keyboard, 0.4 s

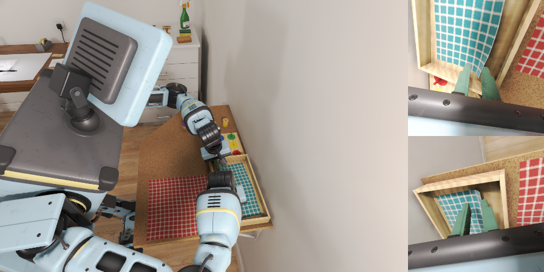R 126 763 363, 29 96 5, -95 29 -14, 20. L 92 763 567, 30 95 6, -94 31 -14, 20. Base. Camera 812, 2 72 69, 100 -2 0

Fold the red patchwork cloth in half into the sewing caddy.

R> a46 r49 s14 k1 j4 z9 L> a47 r48 s14 k1 j4 z10
